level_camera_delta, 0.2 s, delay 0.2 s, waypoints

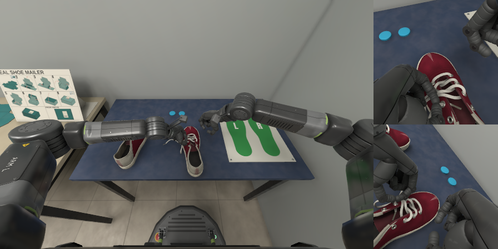R 92 466 363, -9 99 -13, -59 5 81, 6, tips 18 32 106, 18 62 108, 6 44 74, -10 41 66, -21 39 59. L -1 526 340, 50 84 -22, 1 -26 -97, 0, tips 18 -38 107, 20 -51 108, 6 -44 67, -10 -41 60, -22 -41 54. Base. Head 0 46. Camera 603, 0 75 66, 100 0 0

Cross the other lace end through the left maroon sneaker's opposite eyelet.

R485511482507534490501t500500500i500500500m500500499r500499500l500500500 L500500501500500500501t500497499i500503498m500500499r500500500l500500500 B500500500
